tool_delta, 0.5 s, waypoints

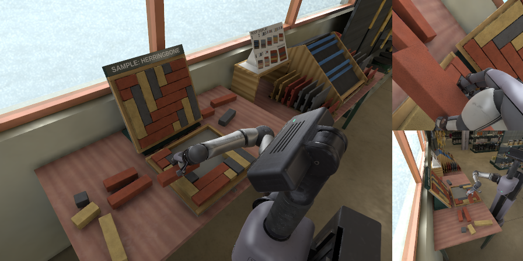R -29 802 648, 0 100 0, -63 0 77, 43, tips 13 11 105, 17 66 105, 4 67 106, -11 67 102. Base. Camera 1720, 4 66 75, 100 -6 0

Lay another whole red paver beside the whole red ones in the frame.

R321498502500500493485t500530492i500483497m500489497r501495500 B500500500
